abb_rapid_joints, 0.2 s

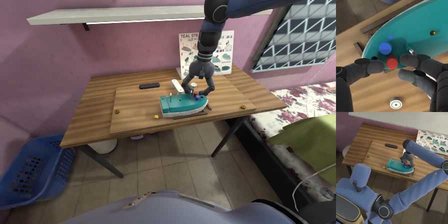R joints 131 33 -119 123 -67 28 101, 612 -126 98, -4 2 -100, 25 97 1, 24, tips 0 -24 159, 15 23 160, -15 22 160. Torso joints 465. Base. Head 3 48. Camera 134 -1 479, 67 3 -74, 5 -100 0
MoveAbsJ [131.1,33.0,-118.6,123.2,-67.1,27.9,101.2], vmax, fine, tool0;
g_MoveTo 24.0;
Set_thumb [0.0,-24.1,158.6];
Set_index [15.2,22.6,159.8];
Set_middle [-15.2,22.2,160.1];
Set_torso [465.1];
Set_base [0.0,0.0,0.0];
Set_head [2.6,47.9];

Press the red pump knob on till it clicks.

MoveAbsJ [131.9,33.2,-118.0,123.0,-67.5,28.9,101.1], vmax, fine, tool0;
g_MoveTo 23.7;
Set_thumb [0.0,-24.3,158.6];
Set_index [15.2,22.7,159.7];
Set_middle [-15.2,21.8,159.5];
